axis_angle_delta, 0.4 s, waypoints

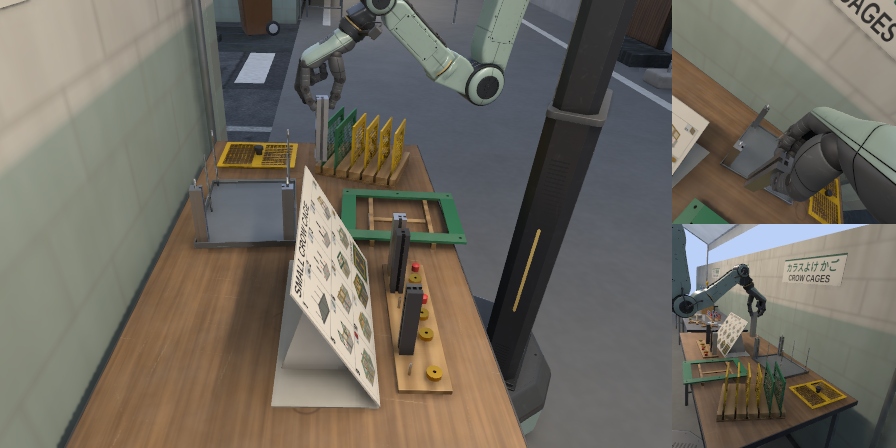R 419 305 353, -1 1 -100, 85 53 -1, 23, tips 19 32 148, 31 73 150, 9 75 150, -13 51 67. Base. Camera -148 1260 737, 40 -74 -55, -87 -49 3

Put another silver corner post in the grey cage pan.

position: 11.6 -8.4 1.4; rotation: -0.09 -0.37 0.93 1.5; gripper: 0.8; thumb: 0.2 2.1 -0.6; index: -0.1 -1.0 -0.3; middle: -0.1 -0.8 -0.4; ring: 0.0 0.0 0.0
base: 0.0 0.0 0.0
